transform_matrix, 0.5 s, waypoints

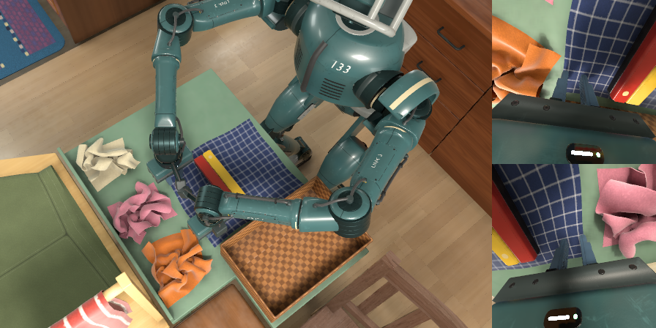R 541 -57 14, 0 1 -100, 100 -1 0, 23. L 544 125 13, 0 0 -100, -100 -1 0, 22. Base. Camera 734 437 1212, -28 -31 -91, -79 61 4
right matrix: 0.007 1.000 0.001 0.541 1.000 -0.007 0.008 -0.057 0.008 0.001 -1.000 0.014; gripper: 0.023
left matrix: 0.007 -1.000 -0.002 0.544 -1.000 -0.007 0.001 0.125 -0.001 0.002 -1.000 0.013; gripper: 0.022
base: 0.000 0.000 0.000

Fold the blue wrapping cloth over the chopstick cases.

right matrix: 0.008 1.000 0.004 0.542 1.000 -0.008 0.008 -0.056 0.008 0.004 -1.000 0.008; gripper: 0.020
left matrix: 0.008 -1.000 -0.006 0.544 -1.000 -0.008 0.000 0.125 0.000 0.006 -1.000 0.008; gripper: 0.012
